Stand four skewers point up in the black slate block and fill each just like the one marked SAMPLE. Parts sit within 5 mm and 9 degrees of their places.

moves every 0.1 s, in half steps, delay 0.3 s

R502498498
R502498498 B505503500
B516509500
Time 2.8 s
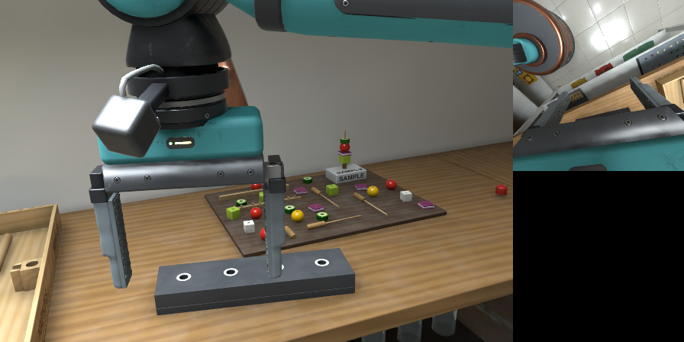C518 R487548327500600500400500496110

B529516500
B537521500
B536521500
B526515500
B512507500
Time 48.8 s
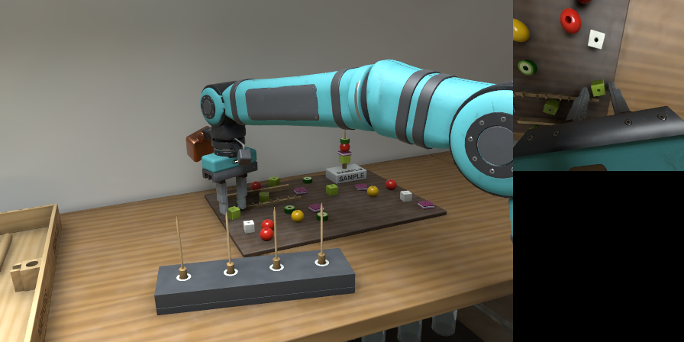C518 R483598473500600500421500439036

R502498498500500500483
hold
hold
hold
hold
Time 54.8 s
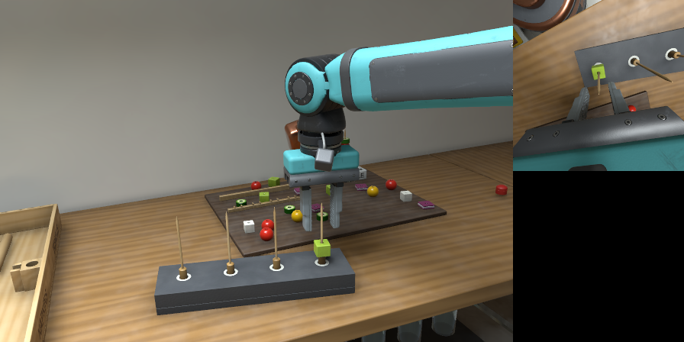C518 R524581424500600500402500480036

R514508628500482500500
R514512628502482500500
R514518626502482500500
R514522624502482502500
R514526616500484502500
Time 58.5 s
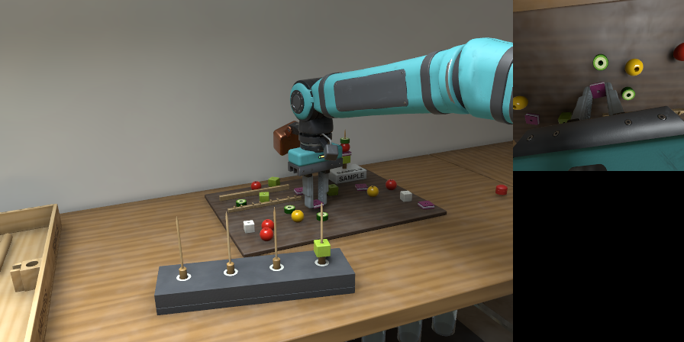C518 R529595476500600500410500456025

R492428381500520500500
R491430379500520500500
R490434375500520500500
R490436375500520500500
R492440373498520500500
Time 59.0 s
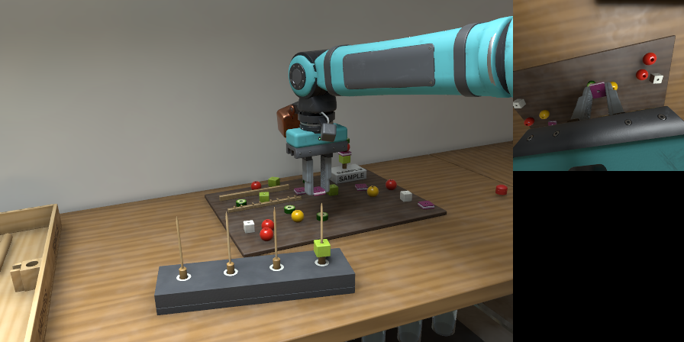C518 R527579451500600500405500470025

R492442373498518500500
R491450377498516500500
R493458387500514500500
R494468403500512500500
R495478419498510500500
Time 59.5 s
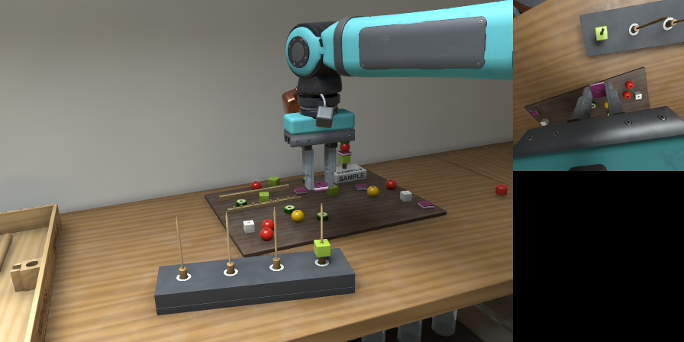C518 R525569428500600500402500482025

R496486440
R497492456
R499496474
hold
hold
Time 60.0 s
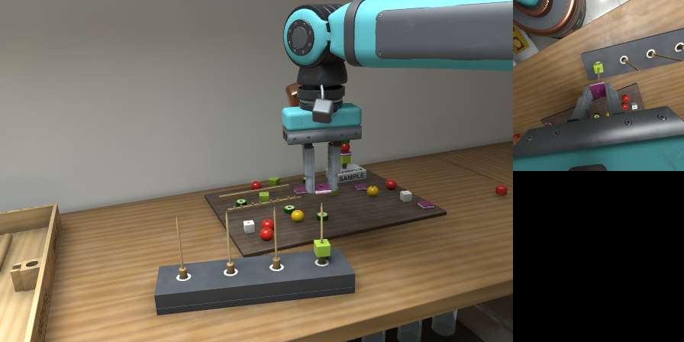C518 R523564412500600500401500488025

R504496497
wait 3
R502506498
R502516498
R502522498
R502524498
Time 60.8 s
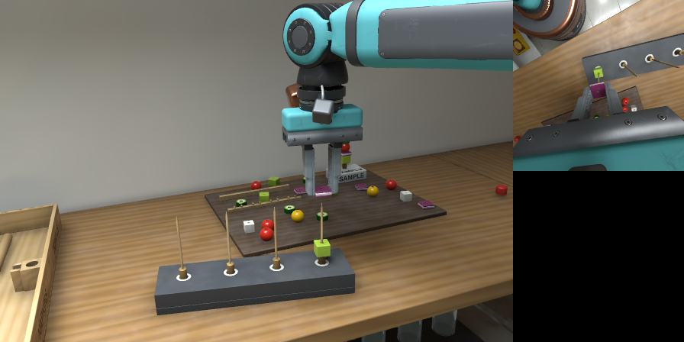C518 R523564411500600499401500488025

R502528498
R504538497
R504550497
R502562498
R502564498
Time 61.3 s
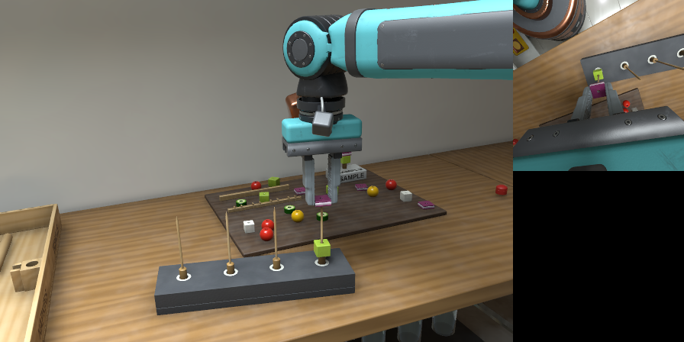C518 R523571411500600499401500488025

R502556498
R504542497
R504528497
hold
R502504500
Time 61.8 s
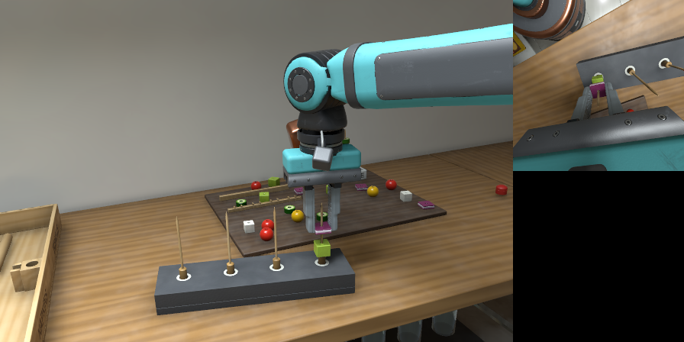C518 R523582411500600499401500488025

hold
hold
hold
R502498498500500500514
hold
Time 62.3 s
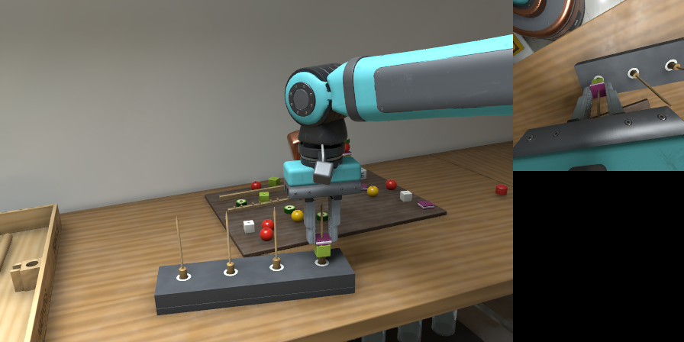C518 R523585411500600499401500488025

hold
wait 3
R504478507
R508460519
R519452551502504502500
R530456584502506502500
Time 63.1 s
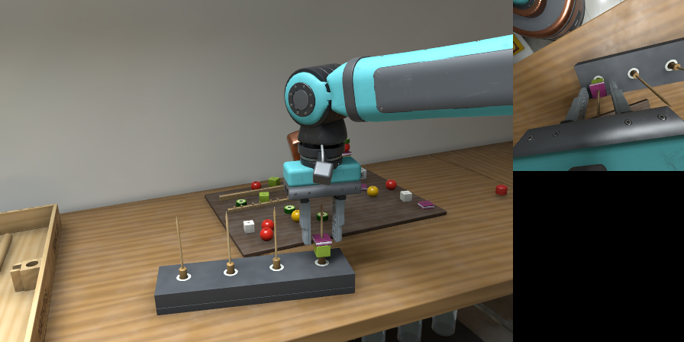C518 R523584411500600499401500488039

R541470610500508500500
R549478625500510500500
R556486629500510500500
R560490629502510500500
R565494627502510500500
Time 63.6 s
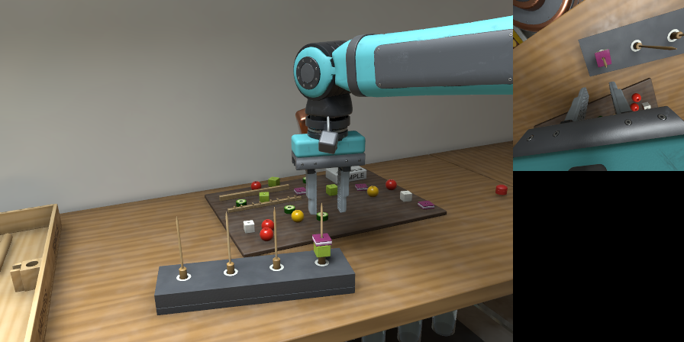C518 R529577428500600499400500492039

R567498627502510498500
R571500626502510498500
R573502626502510500500
R577506623502510500500
R580510620502510500500
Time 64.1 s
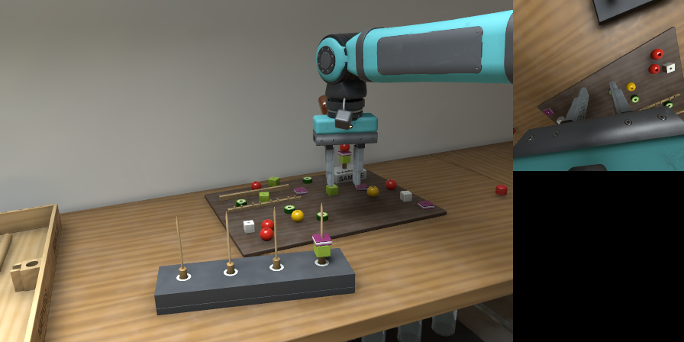C518 R542576455500600499400500500039

R584512617502510500500
R585516615502510500500
R587520613500510500500
R588528608500510498500
R586536597502510498500
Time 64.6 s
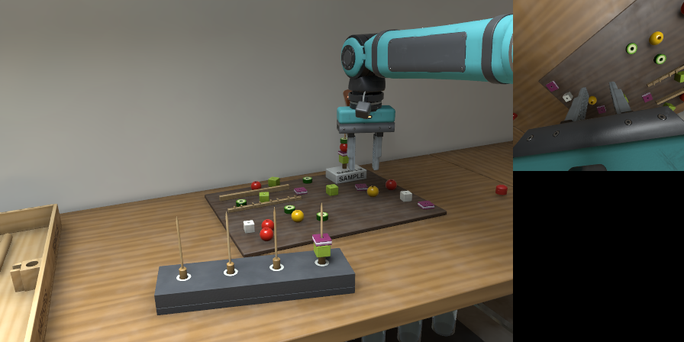C518 R560579483499600500400500508039

R579542584502510500500
R562546563
R546548545
R528542525
R517532513
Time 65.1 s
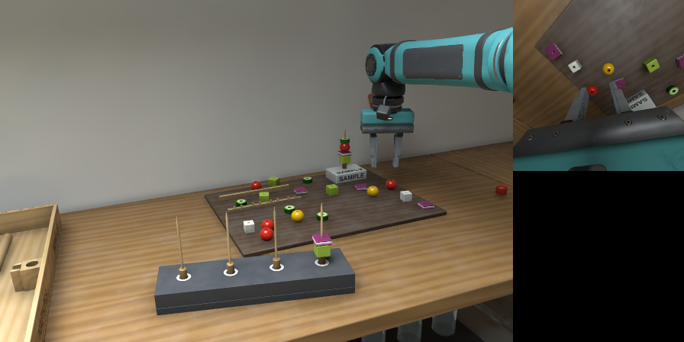C518 R574586500499600500401500514039

R509520504
hold
hold
R500498498
hold
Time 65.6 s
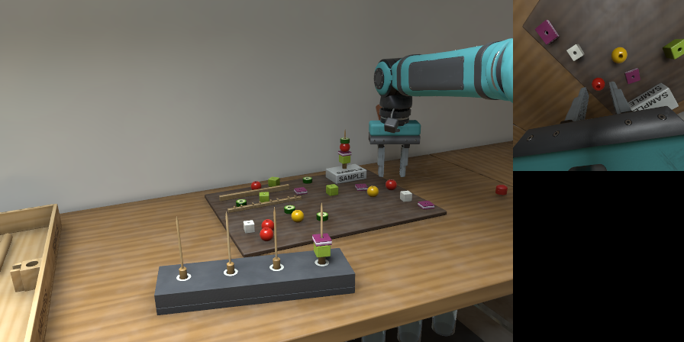C518 R578593504500600500401500514039

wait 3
R500496498
hold
hold
R502510498
R502522498
R502532498
R502532498
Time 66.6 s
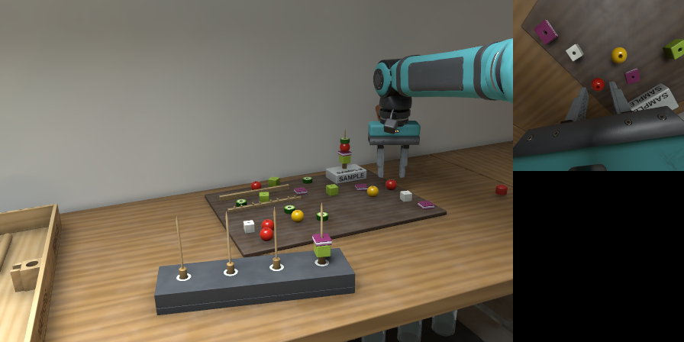C518 R578593504500600500401500514039

R502524498
R502514498
R502508498
hold
hold
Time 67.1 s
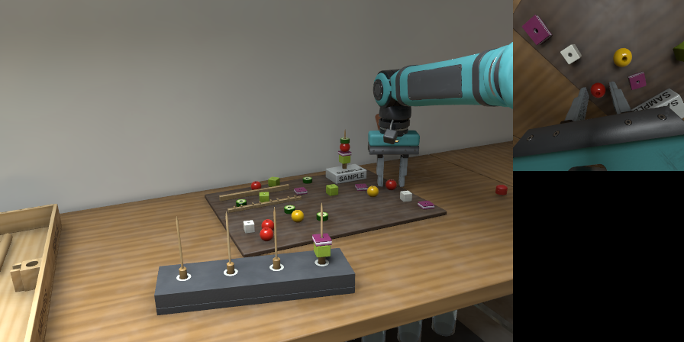C518 R578600504500600500401500514039

hold
R500498498500500500497
R500498498500500500496
hold
R502496500500500500497
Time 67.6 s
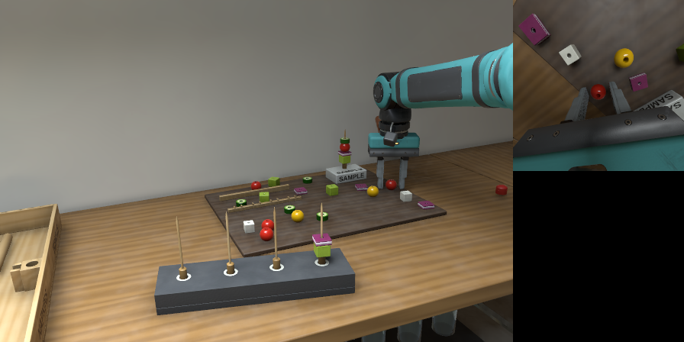C518 R578600504500600500401500514036

hold
R502496498500500500497
R502498498
R502498498500500500497
hold
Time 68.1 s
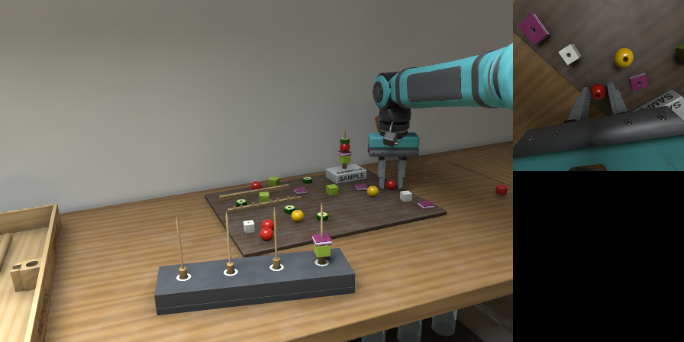C518 R578600504500600500401500514029

R502498498500500500497
hold
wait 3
R499474496
R496452489
R480428465
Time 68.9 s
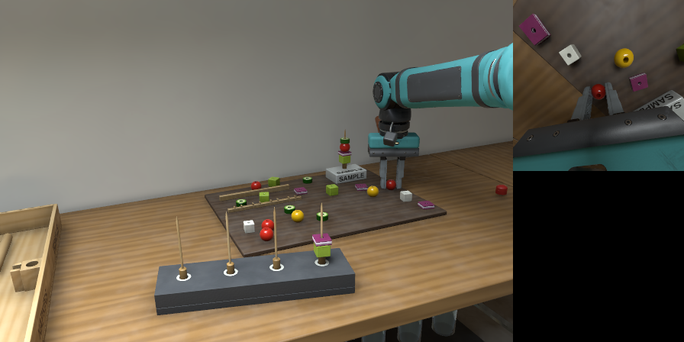C518 R578600504500600500401500514025

R467420439
R451422414
R442428398
R435438387
R433446383
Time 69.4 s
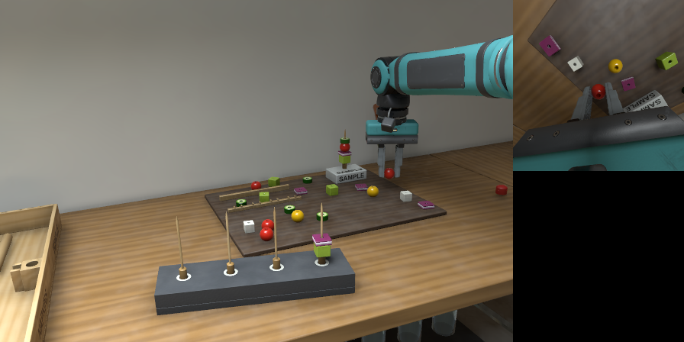C518 R573588496500600500401500514025

R432450381
R432456379
R431458377
R431460377
R431462377
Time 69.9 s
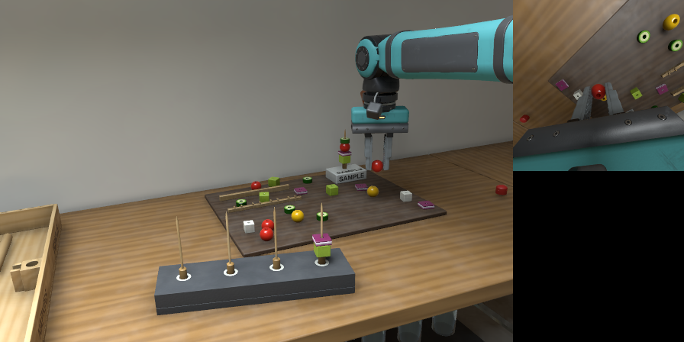C518 R559577472500600500401500514025

R431464377
R431468375
R429468376
R429472376
R430472378
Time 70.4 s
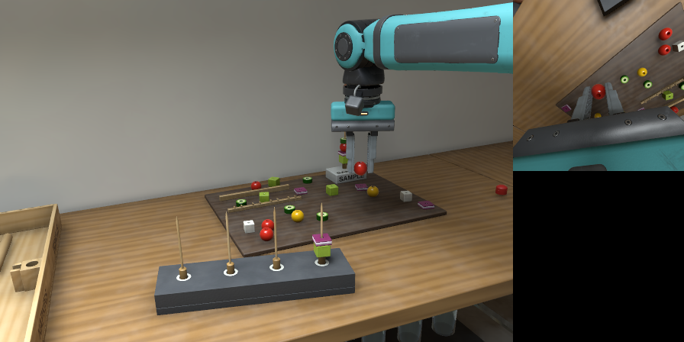C518 R543569444500600500401500514025

R435476383
R441480392
R448486409
R458490425
R468494443
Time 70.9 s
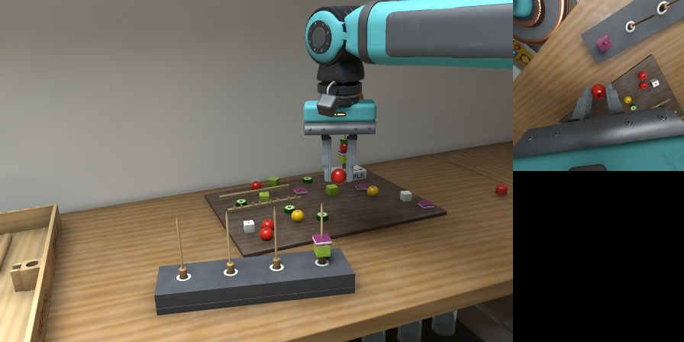C518 R530565422500600500401500514025

R479496459
R489496476
hold
hold
hold
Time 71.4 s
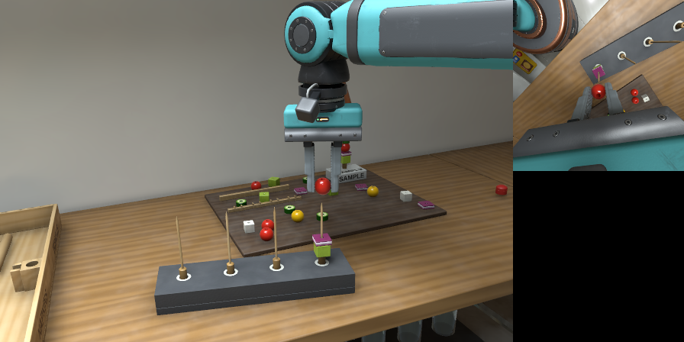C518 R523564411500600500401500514025

hold
R502506500
R502516500
R502522500
R502524498
R502526498
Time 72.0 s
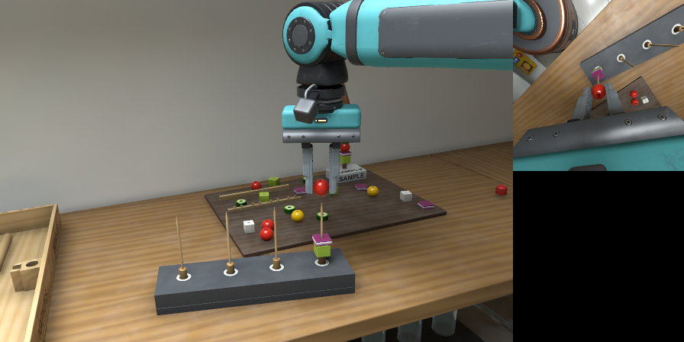C518 R523565411500600500401500514025

R504534497
R504544497
R502554498
R502554498
R502548498
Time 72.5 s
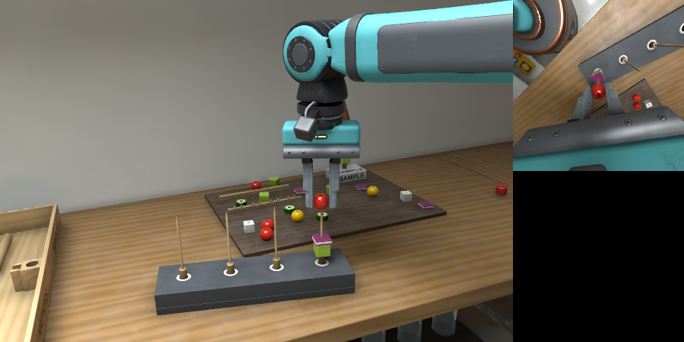C518 R523572411500600500401500514025

R504536497
R502522498
R502512498
hold
hold
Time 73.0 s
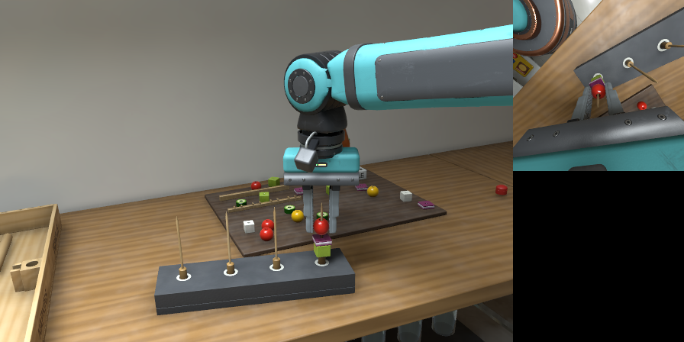C518 R523581410500600500401500514025

hold
R502496500500500500515
hold
hold
hold
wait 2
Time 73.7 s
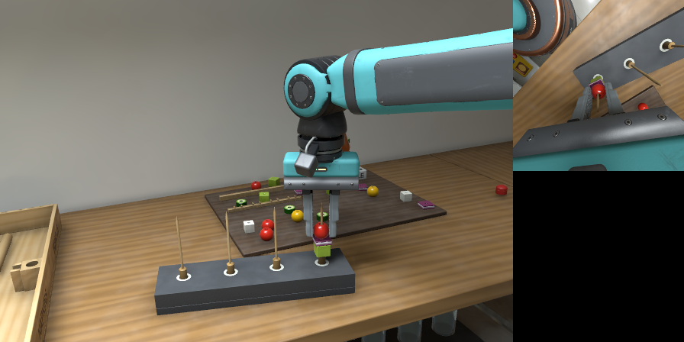C518 R523582411500600500401500514025

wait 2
R504486507
R506476521500502500500
R511478553500508500500
R515488581500512500500
R516502605502516500500
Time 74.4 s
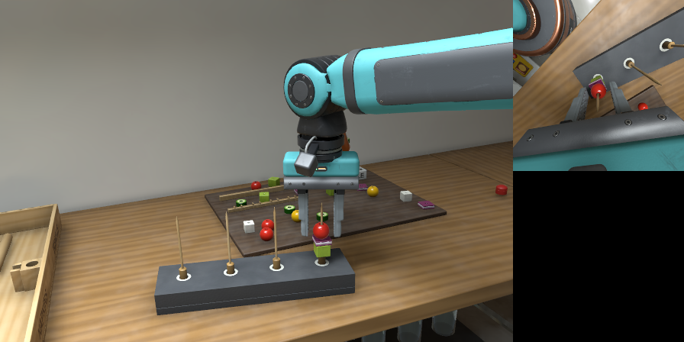C518 R523581411500600500401500514040

R518510617502516500500
R519514621502518500500
R521516622500518500500
R521520622500518500500
R519524621502516500500
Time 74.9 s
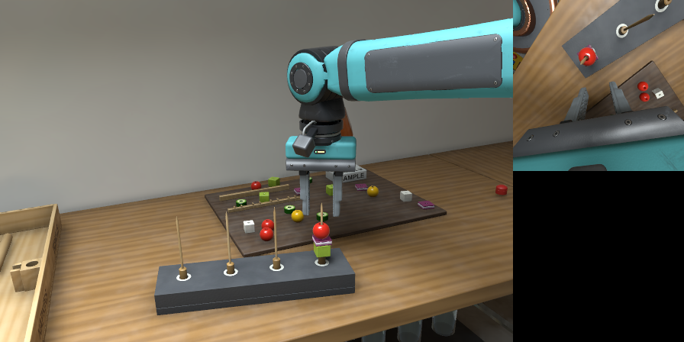C518 R526580430500600500403500523040

R517528611502516500500
R517532599502514500500
R515534581502512500500
R513534563502508500500
R508530539
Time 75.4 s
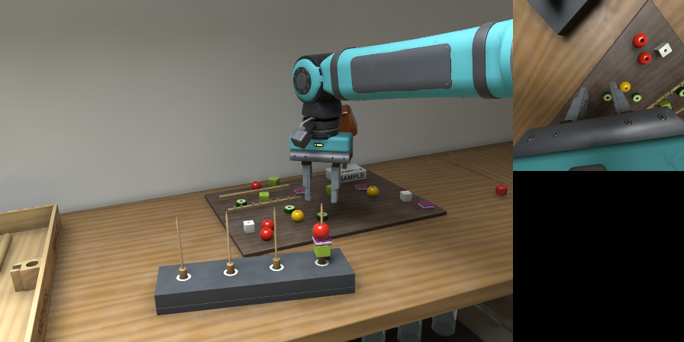C518 R529586455500600500406500535040

R506526519
R504516507
hold
hold
hold
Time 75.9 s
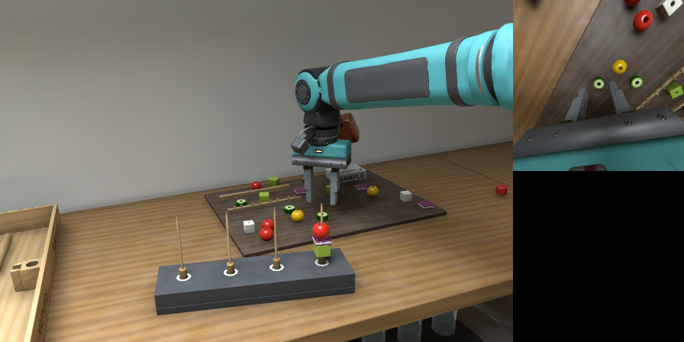C518 R531592466500600500408500539040

hold
R502510498
R502522498
R502532498
R502532498
R502526498
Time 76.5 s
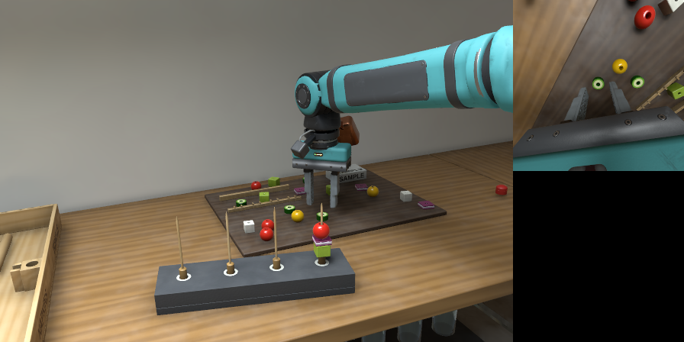C518 R531594466500600500408500539040

R502516498
R502508500
hold
hold
R502498498500500500482
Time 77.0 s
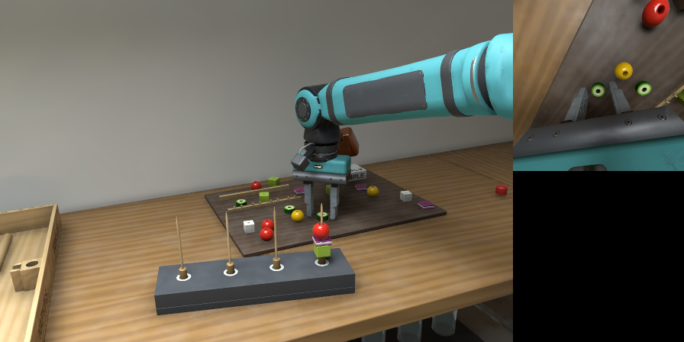C518 R531600466500600500408500539040

hold
hold
hold
hold
hold
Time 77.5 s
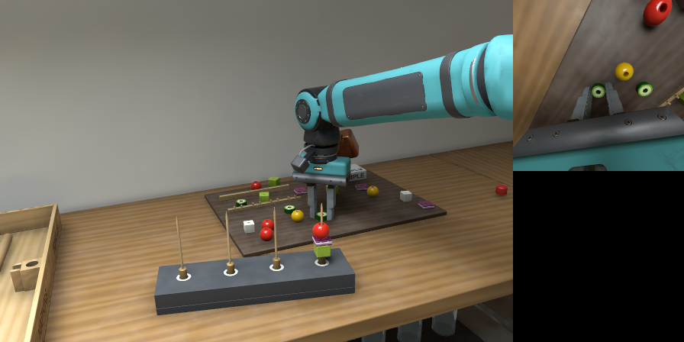C518 R531601466501600500408500539024

hold
hold
R504496499
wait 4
R503476493
R501454484
R497430458
R492420432
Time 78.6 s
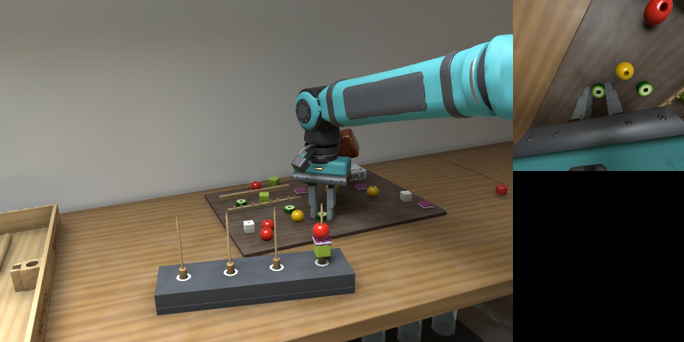C518 R531599466501600500408500539024

R489414408
R488414394
R486418386
R486422382
R485426379
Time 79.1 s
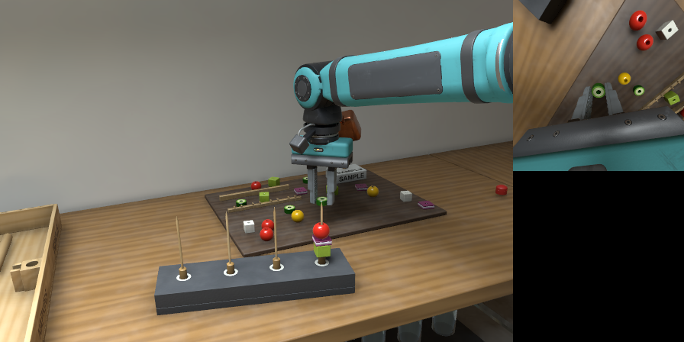C518 R529585452501600501408500539024

R484430377
R488438382
R487446390
R488460404
R491470418
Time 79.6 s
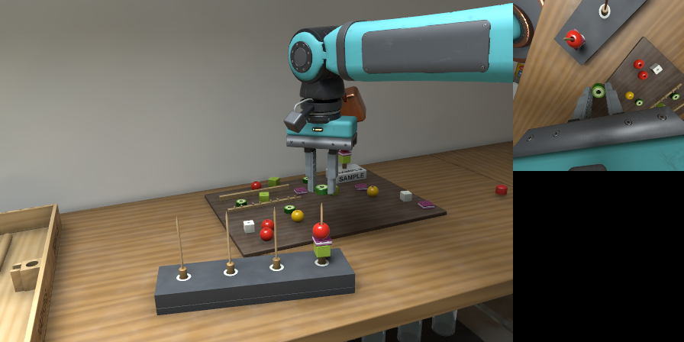C518 R526570428501600501408500539024

R493482438
R497488456
hold
R501496487
hold
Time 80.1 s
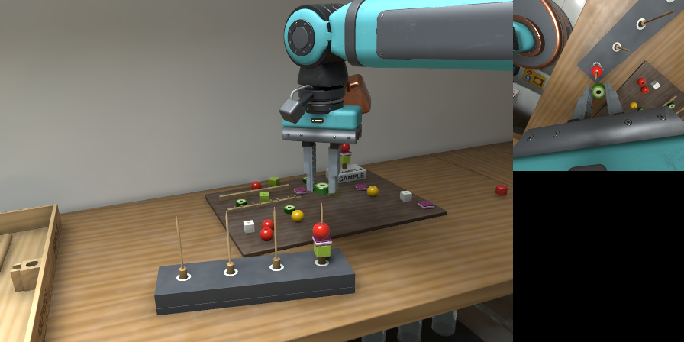C518 R523564412501600501408500539024

hold
hold
R502506498
R499516496
R499522496
R502524498
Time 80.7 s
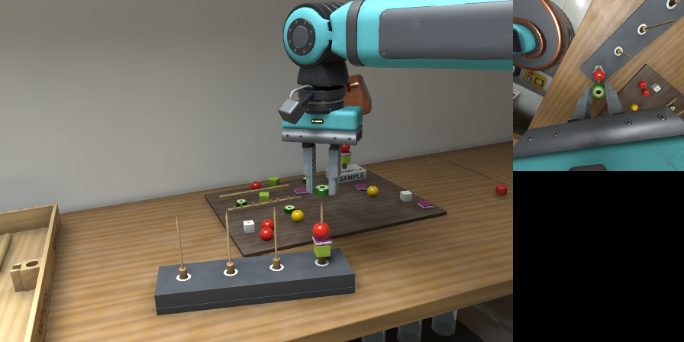C518 R523565411501600500408500539024

R502528498
R504532497
R502536498
R502536498
R502530498
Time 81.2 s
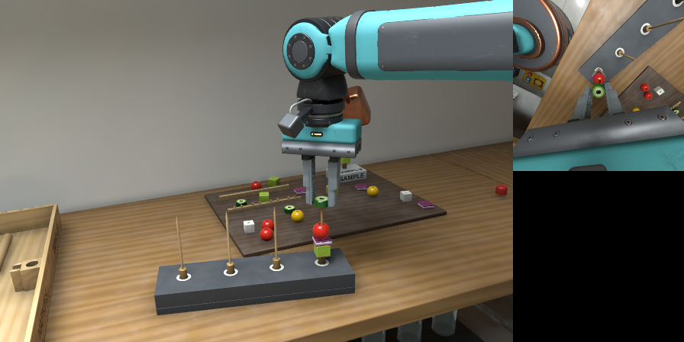C518 R523570410501600500408501539024

R502520500
R502510500
hold
hold
hold
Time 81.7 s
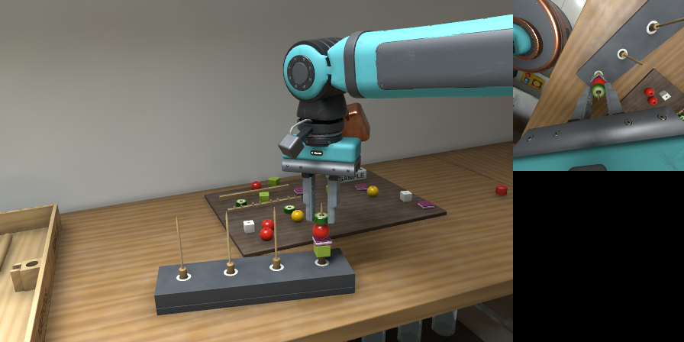C518 R523576411501600500408500539024

R502498498500500502514
hold
hold
hold
hold
hold
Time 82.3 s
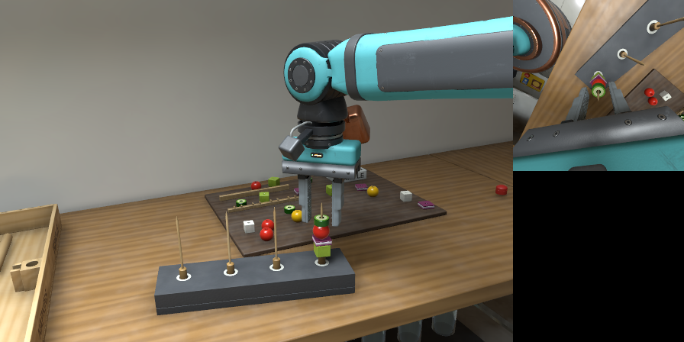C518 R523577411500600500408500539038

R505480503500502500500
R507464515500506500500
R512460547500518500500
R519472580500528500500
R524488607500534500500
R528502623500536500500
R529510627500536500500
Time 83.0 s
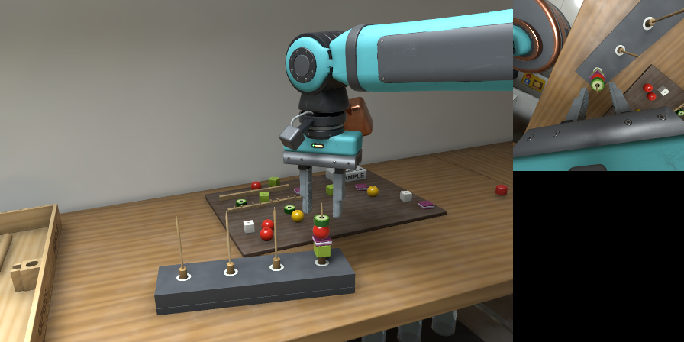C518 R524572415500600500411500545038

R529514629500534500500
R529518629502534500500
R531520628502532498497
R531524628502532498500
R529526629502532500500
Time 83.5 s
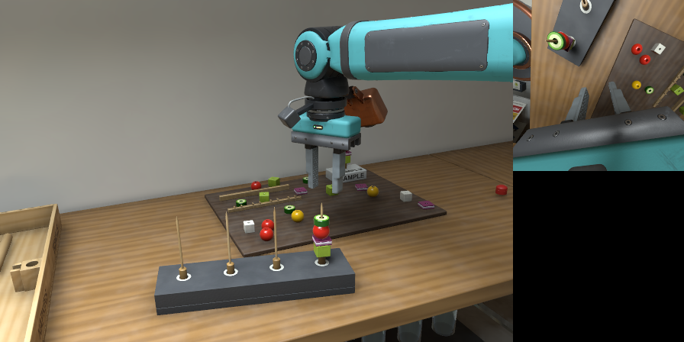C518 R529573441499600499425500566038

R529528629502532500500
R529530627502534500500
R529534627500534500500
R528536625500534500500
R528538617502532500500
